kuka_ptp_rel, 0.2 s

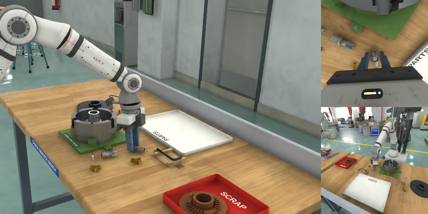R joints 6 28 98 -4 51 -127, 610 -74 22, 4 -6 -100, 83 56 0, 32. Torso joints 347. Camera 98 -1075 580, 49 80 -35, 86 -51 4

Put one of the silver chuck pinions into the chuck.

PTP_REL {A1 0.04, A2 0.30, A3 0.17, A4 -0.02, A5 -0.48, A6 0.00}
